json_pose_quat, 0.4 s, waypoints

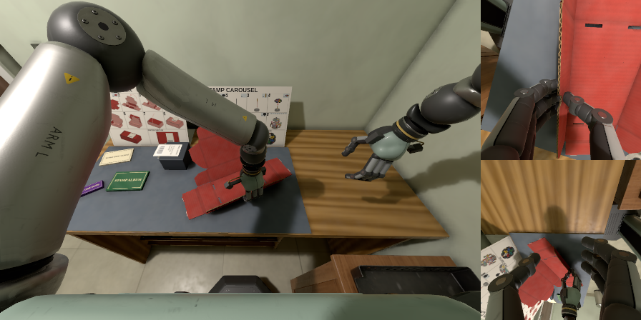R 458 -350 229, 16 25 -95, -99 1 -17, 66, tips 0 -43 145, 23 41 147, 0 41 147, -23 41 147. L 452 -37 61, 0 1 -100, 92 40 0, 0, tips 0 11 144, 23 -6 146, 0 -5 146, -23 -5 145. Base. Head 0 48. Camera 133 -3 611, 67 0 -75, 0 -100 0
{"right": {"position": [0.458, -0.350, 0.229], "rotation": [0.148, -0.704, 0.694, 0.030], "gripper": 0.066, "thumb": [0.000, -0.043, 0.145], "index": [0.023, 0.041, 0.147], "middle": [0.000, 0.041, 0.147], "ring": [-0.023, 0.041, 0.147]}, "left": {"position": [0.452, -0.037, 0.061], "rotation": [0.003, -0.548, -0.837, -0.003], "gripper": 0.000, "thumb": [0.000, 0.011, 0.144], "index": [0.023, -0.006, 0.146], "middle": [0.000, -0.005, 0.146], "ring": [-0.023, -0.005, 0.145]}, "base": [0.000, 0.000, 0.000], "head": [0.000, 0.838]}

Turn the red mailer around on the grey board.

{"right": {"position": [0.458, -0.351, 0.229]}, "left": {"position": [0.445, -0.019, 0.061], "rotation": [0.002, -0.664, -0.747, -0.002], "thumb": [0.000, -0.003, 0.138], "index": [0.023, 0.003, 0.143], "middle": [0.000, 0.005, 0.142], "ring": [-0.023, 0.000, 0.143]}}
